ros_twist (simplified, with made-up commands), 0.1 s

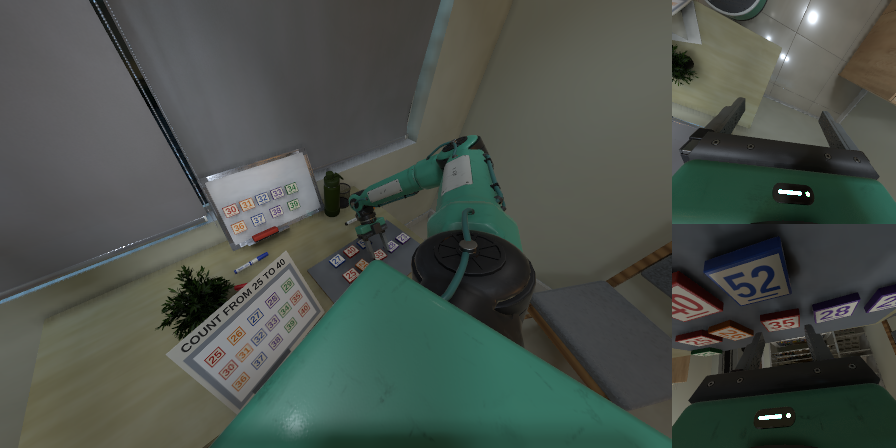R 317 -580 796, -64 21 -74, -31 -95 0, 60. L 504 496 1304, 0 0 -100, 0 100 0, 110. Base. Head -50 45. Camera 106 -63 1484, 45 -54 -71, -77 -64 0

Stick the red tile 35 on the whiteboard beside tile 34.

right_twist: {linear: {x: 0.004, y: 0.001, z: -0.047}, angular: {x: 0.00, y: 0.00, z: 0.00}}
right_gripper: {position: 0.060}
left_twist: {linear: {x: 0.000, y: 0.000, z: 0.000}, angular: {x: 0.00, y: 0.00, z: 0.00}}
left_gripper: {position: 0.110}
cmd_vel: {linear: {x: 0.000, y: 0.000}, angular: {z: 0.00}}
head: {pan: 0.00, tilt: 0.00}
